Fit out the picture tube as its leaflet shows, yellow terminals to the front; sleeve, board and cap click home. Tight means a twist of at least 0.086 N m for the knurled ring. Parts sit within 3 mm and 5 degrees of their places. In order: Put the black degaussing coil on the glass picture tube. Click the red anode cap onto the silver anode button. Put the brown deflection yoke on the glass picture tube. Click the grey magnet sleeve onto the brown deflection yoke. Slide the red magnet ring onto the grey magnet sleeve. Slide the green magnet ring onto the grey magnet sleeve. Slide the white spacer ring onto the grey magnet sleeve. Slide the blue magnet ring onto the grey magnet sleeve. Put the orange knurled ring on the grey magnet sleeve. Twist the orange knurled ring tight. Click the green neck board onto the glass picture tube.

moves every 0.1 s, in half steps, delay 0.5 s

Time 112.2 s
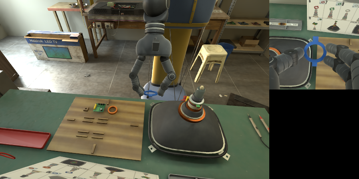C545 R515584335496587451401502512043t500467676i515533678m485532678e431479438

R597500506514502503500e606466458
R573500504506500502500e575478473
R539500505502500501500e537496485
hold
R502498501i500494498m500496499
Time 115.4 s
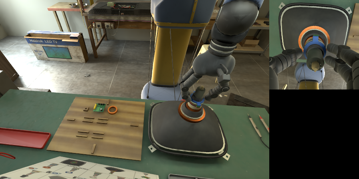C545 R556595336499600500401499512051t500462677i515536678m485536678e480476408

R501498503
hold
hold
R501498503
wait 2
R502472501
R502450507e511458510
R506446532e505438521
R501460559t500499500i500501500m500501500e481454525
R472474569494506500500e434478537
R436486562486514497500e396494551
R410504547474522495500i500501500e373510562
R400522533467530493500e364526567
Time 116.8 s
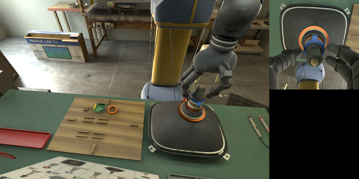C545 R555590336499600500401499512051t500462677i515536678m485536678e480472409

R402538527460536493500
R409548525458538492500
R415558526459540490500
R416564524462542487500e404572558
R416568522469542487500e418570552
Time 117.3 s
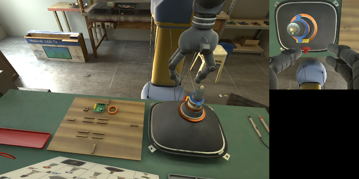C545 R544585350500599488402502521053t500461677i515537678m485537678e461465422

R417570520479544486500e434570543
R418568518501544484500e450558535
R419566514521544482500
R418566512534542482500
R417566514539540484500
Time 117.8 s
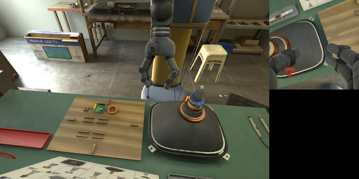C545 R519598356498589455416523549053t500461677i515537678m485537678e431478438

R417566514541540485500e491534501
R417564514541538487500e501532492
R417564514537532490500
R420562512532526492500
R432552512521518495500
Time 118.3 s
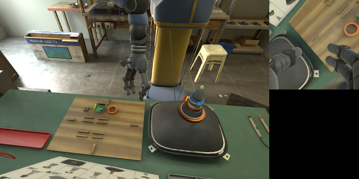C545 R497617360494592461446529579053t500461677i515537678m485537678e420491447

R450538510511510498500
R472520507
hold
hold
hold
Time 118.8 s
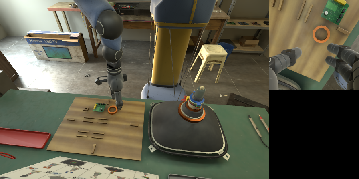C545 R474635364499600496476503597053t500461677i515537678m485537678e418500446

R503522499
R501544496497502501500e510528484
R501546498e509524486
R503528499
R503512503
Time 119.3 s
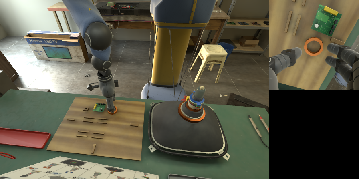C545 R467641365500600502480498598053t500461677i515537678m485537678e417504447

hold
hold
Rt500504500i500496500m500497500
Rt500505500i500495500m500496500
Rt500505500m500496500
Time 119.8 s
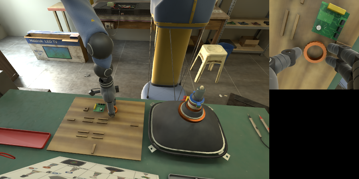C545 R467650365499600501481499598053t500461677i515537678m485537678e419508444

Rt500505500i500495500m500496500
Rt500500499i500500501m500500501
Rt500503499i500498500m500499500
Rt500506498i500496499m500496499
Rt500509498i500494498m500494498
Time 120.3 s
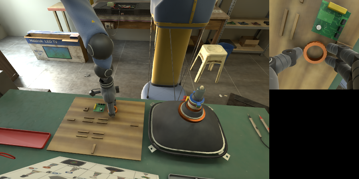C545 R467650365499600501481499598048t500464677i515534678m485535678e418508445

hold
Ri500494499m500494499
hold
hold
R502486501
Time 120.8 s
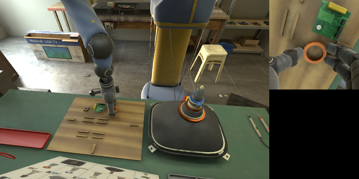C545 R467650365499600501481499598044t500466676i515533678m485533678e418508445

R504470501498498499500
R515442499496492501500
R529420495488484504500
R548408489478472509500
R563410488470460513500e497450514
R574412483465450515500
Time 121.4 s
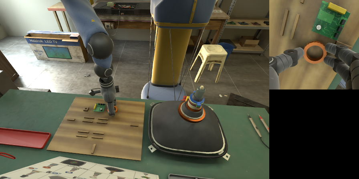C545 R467649365499600500481499598043t500467676i515532678m485533678e418508445

R578416483464446519500
R578420483464442524500
R579420481466438526500e511462498
R579420481469438529500
R579418481474438531500
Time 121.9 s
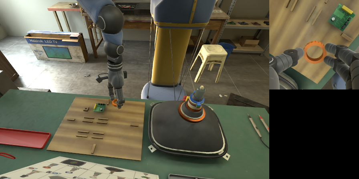C545 R478628361495598482457514589043t500467676i515532678m485533678e416497449

R579418479487436531500
R578416476502436530500e541440478
R579416474515438529500e554428472
R579416474522438527500e564428469
R583420474525438526500e574432464
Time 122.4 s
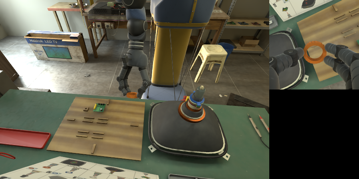C545 R498607355492586449414519547043t500467676i515532678m485533678e420485448

R588426471528440524500
R593440469529444521500
R601454465526448517500
R607472465522454516500e622470436
R607486467518460515500
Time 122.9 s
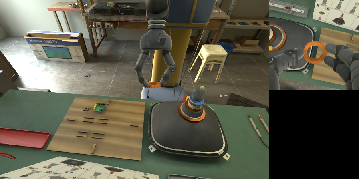C545 R518586348498589454401493491043t500467676i515532678m485533678e433468441

R592496473511474510500
R568502481505486504500
R535502491
hold
hold
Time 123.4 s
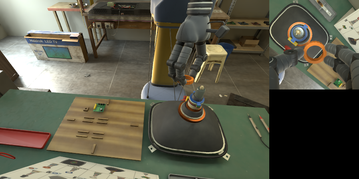C545 R544575340499597475419485444043t500467676i515532678m485533678e461455427

R503496503
hold
hold
R504498501
R504498501
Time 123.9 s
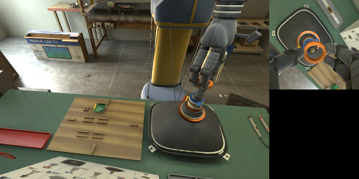C545 R555575336498598479425485436043t500467676i515532678m485533678e476454419

hold
hold
R501510503506500500500
R499524502513500500500
R500540500519500500500
R503546499523500500500
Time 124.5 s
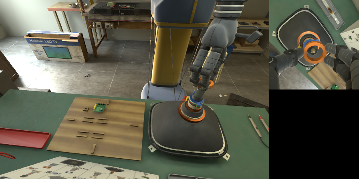C545 R556575336498598479425485436043t500467676i515532678m485533678e477454419

R503544499522500499500
R503536499515500499500t500507499i500493498
R502528501509500499500
R501520504
hold
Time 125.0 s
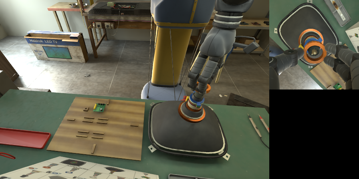C545 R556582336499599489425492434043t500467676i515532678m485533678e479457416

R501500503
hold
hold
R503500503
R503502503
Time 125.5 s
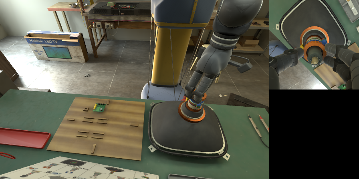C545 R556590336500600499425499434043t500466677i515532678m485532678e483465411

R501506503
R501496503
hold
hold
hold
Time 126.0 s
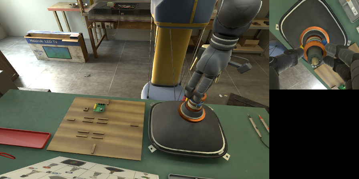C545 R556591336500600499425499434043t500467677i515532678m485532678e483465411

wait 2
R501498503499542502500
R503498503499586502500
R503498503500604500500
R503498503502606501500
R503498503502606501500
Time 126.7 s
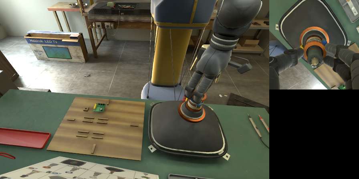C545 R556591336500600499425499434043t500466677i515532678m485532678e483465411

R503498503501606503500e498536489
R503498503499606502500
R503498503499606502500
R503498503502604501500
R503498503502602501500
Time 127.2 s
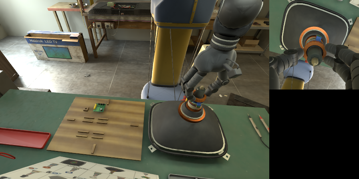C545 R556591335499600500400499496043t500466677i515532678m485532678e480472409

R504498501502600501500e498530493
R504498501499600502500
R504498501499600502500
R503498503502600501500
R504498501502600501500e498524495
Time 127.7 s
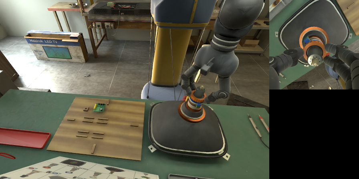C545 R556591335499600501440499580043t500466677i515532678m485532678e478481407

R504498501502596501500e502494501
R504498501500590500500
R504498501500588500500
R502498501500588500500e498524495
R504498501502588501500e503500499
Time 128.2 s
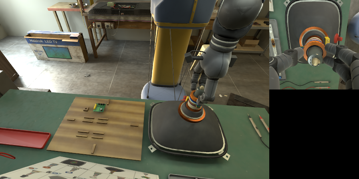C545 R555591335500600501527499596043t500466677i515532678m485532678e475488406

R504498501500588500500e504492499
R504498501500588500500
R502498501500588500500e497520497
R502498501500588500500e501506498
R502498501500590500500e502492501
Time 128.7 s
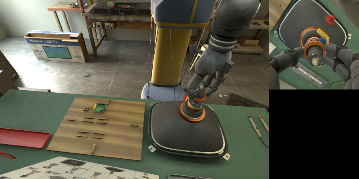C545 R555591335501600501590499544043t500466677i515532678m485532678e474490406

R502498501500594500500
R502498501500596500500e499520496
R502498501500596500500e503506497
R502498501500592500500e506488500
R501498503500590500500t500505499i500497499m500497499
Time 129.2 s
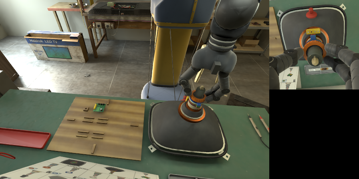C545 R555591336501600500594499466043t500466677i515532678m485532678e473490407

R501498503499594502500t500501500i500499500m500499500
R501498503500588500500t500499500i500501500m500501500e502518494
R502498501500546500500t500497500i500502500m500503500e507494498
R501498503500496500500t500497500i500503500m500504500
R503498503500446500500i500503500m500503500
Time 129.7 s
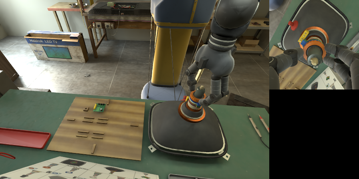C545 R555591336501600499536499407043t500466677i515532678m485532678e473489407

R501498503500416500500t500498500e506480502
R502496501498402499500t500499500
R502494501498400499500
R502498501500402500500e510480501
R502498501500402500500
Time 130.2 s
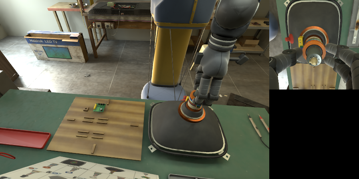C545 R555591336500600499485499401049t500463677i515534678m485535678e473489407

R504496499498402499500e514472503
R502498501498402499500
R502496501500402500500
R504498501500400500500i500501500e519476500
R506496502500398500500
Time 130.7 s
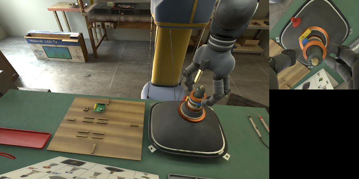C545 R555591336501600499564499423052t500462677i515536678m485536678e475483408

R504496501498396499500
R503498503498396499500e522470503
R504496501498398499500
R504496501500398500500
R504496501500396500500e530468504
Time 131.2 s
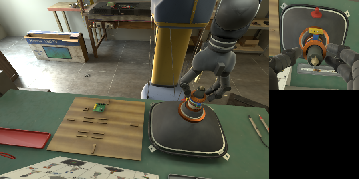C545 R555591335501600501600499503052t500462677i515536678m485536678e478476409

R504498501500394500500
R504496501498394499500e532464507
R503496503499394497500
R502496505499392497500
R502498505500392500500e537464509
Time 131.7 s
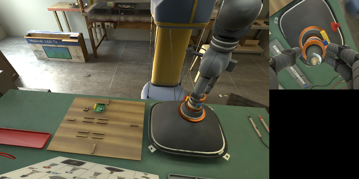C545 R556591335500600501556499583052t500462677i515537678m485536678e484467410

R503496503498392499500
R505496504498392499500
R501498503498392499500e539468509
R501498503498390499500
R502496505500388500500
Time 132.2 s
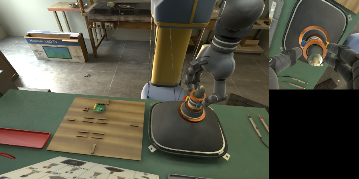C545 R556591335500600501463499593052t500462677i515537678m485536678e491456412

R501496504500392500500
R501496503499398497500t500502499i500499500
R501498503499420497500t500506499i500495500m500496500e504498499
R499498502500448500500e484516492
R499498502500474500500t500505500i500495500m500496500
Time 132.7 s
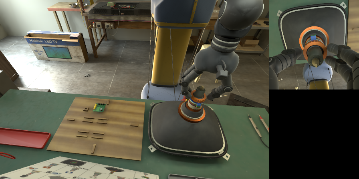C545 R556592335499600500402499519052t500462677i515537678m485536678e502445416

Rt500499500i500499500m500501500
Rt500503500i500499500m500499500
Rt500507498i500497499m500497499
Rt500509498i500495499m500494499
hold
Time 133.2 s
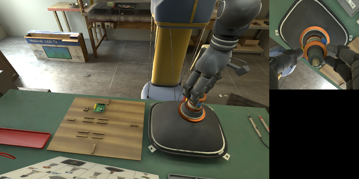C545 R556591336499600499418499443046t500466676i515534678m485534678e507441418

Ri500494499m500494499
hold
R501498503
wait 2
R503498503500544500500e468536483
R504498501500588500500
R502500501500608500500
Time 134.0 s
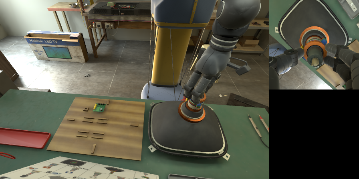C545 R555591336499600499420499440043t500467676i515533678m485532678e506441418

R502498501501610503500
R502498501501610503500
R504500501501610503500
R501498503502608501500
R501498503502608501500e476544485
R501500503501610503500
